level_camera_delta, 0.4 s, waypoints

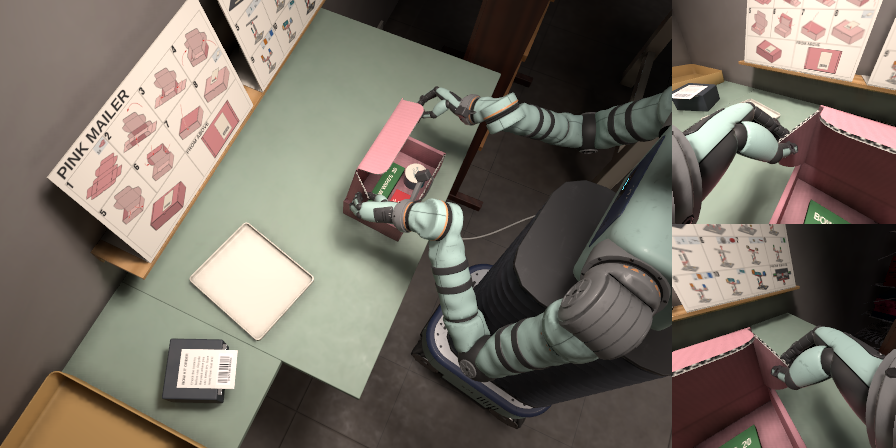R 195 1017 721, -75 65 -12, -16 0 99, 0, tips 15 36 102, 15 46 104, 4 46 103. L 66 1018 510, -23 66 72, 95 0 31, 0, tips 14 -34 104, 17 -44 105, 6 -44 105. Base. Camera 1178, 1 92 40, 100 -1 0

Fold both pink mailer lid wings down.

R495508481500518495500t501519490i502483492m500496497 L517507514496482498500t505475487i499519490m499509495 B500500500
